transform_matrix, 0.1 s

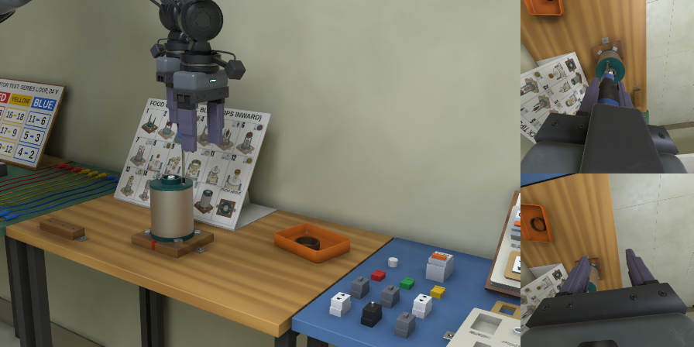R 384 -276 288, 1 0 -100, -93 -37 -1, 62. L 448 -73 294, 0 -1 -100, -100 4 0, 30. Base. Camera -109 -1184 514, 54 80 -27, 83 -56 1
right matrix: 0.370 -0.929 0.007 0.384 -0.929 -0.370 -0.002 -0.276 0.004 -0.006 -1.000 0.288; gripper: 0.062
left matrix: -0.044 -0.999 -0.004 0.448 -0.999 0.044 -0.015 -0.073 0.015 0.003 -1.000 0.294; gripper: 0.030
base: 0.000 0.000 0.000

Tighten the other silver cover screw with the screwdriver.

right matrix: 0.371 -0.929 0.005 0.383 -0.929 -0.371 -0.003 -0.276 0.005 -0.004 -1.000 0.288
left matrix: -0.530 -0.848 -0.001 0.447 -0.848 0.530 -0.013 -0.073 0.012 -0.006 -1.000 0.292; gripper: 0.001
